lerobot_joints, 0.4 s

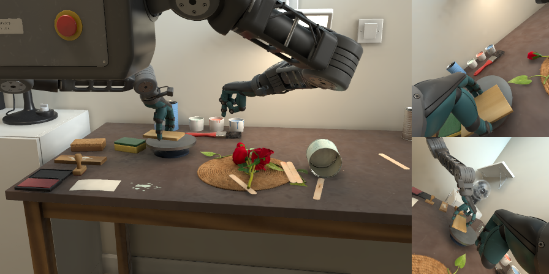R joints 35 55 -51 85 126 -42 -78, 568 -227 159, 20 40 -89, 39 80 45, 0, tips 21 44 80, 18 47 124, 6 43 75, -10 40 66. L joints 51 13 -76 77 19 -65 64, 591 -25 85, 1 0 -100, -99 11 -1, 65, tips 14 -6 124, 24 -84 126, 6 -86 125, -10 -42 56. Torso joints 405. Base. Camera -791 -404 502, 94 17 -29, 17 -99 -2
{"right_j1.pos": 35.4, "right_j2.pos": 54.9, "right_j3.pos": -51.3, "right_j4.pos": 84.7, "right_j5.pos": 125.9, "right_j6.pos": -41.5, "right_j7.pos": -77.7, "right_grip.pos": 0, "right_thumb_x.pos": 21.3, "right_thumb_y.pos": 43.8, "right_thumb_z.pos": 80.3, "right_index_x.pos": 17.6, "right_index_y.pos": 47.4, "right_index_z.pos": 124.4, "right_middle_x.pos": 5.9, "right_middle_y.pos": 43.2, "right_middle_z.pos": 74.8, "right_ring_x.pos": -9.7, "right_ring_y.pos": 40.1, "right_ring_z.pos": 65.8, "left_j1.pos": 51.1, "left_j2.pos": 13.3, "left_j3.pos": -76.2, "left_j4.pos": 76.9, "left_j5.pos": 19.3, "left_j6.pos": -64.6, "left_j7.pos": 63.5, "left_grip.pos": 67, "left_thumb_x.pos": 14.0, "left_thumb_y.pos": -5.5, "left_thumb_z.pos": 124.3, "left_index_x.pos": 23.8, "left_index_y.pos": -84.3, "left_index_z.pos": 125.5, "left_middle_x.pos": 6.4, "left_middle_y.pos": -86.2, "left_middle_z.pos": 124.8, "left_ring_x.pos": -10.2, "left_ring_y.pos": -42.4, "left_ring_z.pos": 56.2, "t1.pos": 404.6, "forward.pos": 0.0, "left.pos": 0.0, "turn_left.pos": 0.0}

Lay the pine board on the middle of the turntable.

{"right_j1.pos": 35.3, "right_j2.pos": 54.8, "right_j3.pos": -51.3, "right_j4.pos": 84.6, "right_j5.pos": 126.0, "right_j6.pos": -41.5, "right_j7.pos": -77.9, "right_grip.pos": 0, "right_thumb_x.pos": 21.3, "right_thumb_y.pos": 43.9, "right_thumb_z.pos": 80.0, "right_index_x.pos": 16.9, "right_index_y.pos": 48.2, "right_index_z.pos": 124.3, "right_middle_x.pos": 5.9, "right_middle_y.pos": 43.2, "right_middle_z.pos": 74.7, "right_ring_x.pos": -9.7, "right_ring_y.pos": 40.1, "right_ring_z.pos": 65.7, "left_j1.pos": 52.9, "left_j2.pos": 7.5, "left_j3.pos": -75.6, "left_j4.pos": 62.0, "left_j5.pos": 22.1, "left_j6.pos": -54.8, "left_j7.pos": 56.8, "left_grip.pos": 52, "left_thumb_x.pos": 16.1, "left_thumb_y.pos": -29.9, "left_thumb_z.pos": 122.3, "left_index_x.pos": 22.2, "left_index_y.pos": -67.4, "left_index_z.pos": 123.6, "left_middle_x.pos": 6.3, "left_middle_y.pos": -81.3, "left_middle_z.pos": 124.2, "left_ring_x.pos": -10.2, "left_ring_y.pos": -41.9, "left_ring_z.pos": 56.3, "t1.pos": 405.6, "forward.pos": 0.0, "left.pos": 0.2, "turn_left.pos": 0.0}
